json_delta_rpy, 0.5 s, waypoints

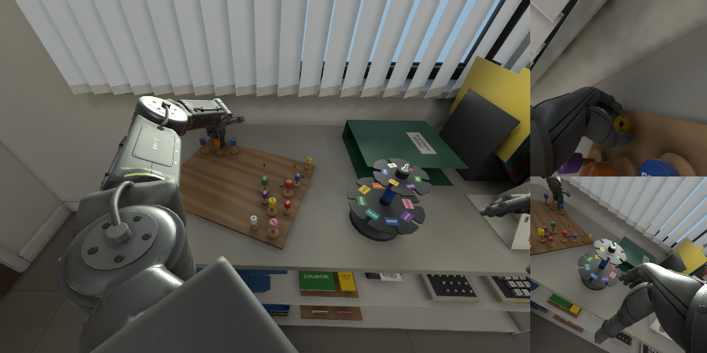R 508 -53 247, -13 12 -98, 71 70 -1, 81, tips 13 -10 103, 18 89 104, 3 90 105, -11 90 102, -24 88 86. L 452 739 25, 0 0 -100, -25 -97 0, 25, tips 13 -18 104, 20 -56 105, 5 -56 105, -8 -34 55, -18 -33 49. Base. Head 49 45. Camera 107 63 555, 46 54 -71, 76 -65 0

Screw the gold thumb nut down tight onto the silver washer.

{"right": {"position": {"x": 0.0, "y": -0.1, "z": 0.0}, "thumb": {"thumb_x": 0.0, "thumb_y": 0.1, "thumb_z": 0.0}}, "left": {"position": {"x": 0.9, "y": -2.3, "z": 27.5}, "rotation": {"roll": -0.1, "pitch": 0.1, "yaw": -1.0}, "grip": 0.12, "thumb": {"thumb_x": 1.1, "thumb_y": -14.8, "thumb_z": -3.2}, "index": {"index_x": -1.1, "index_y": 7.1, "index_z": -2.1}, "middle": {"middle_x": 0.1, "middle_y": 6.0, "middle_z": -2.4}, "ring": {"ring_x": 0.1, "ring_y": 0.0, "ring_z": -4.5}, "little": {"little_x": 0.5, "little_y": -0.2, "little_z": -4.0}}, "head": {"pan": -0.1, "tilt": 0.0}}
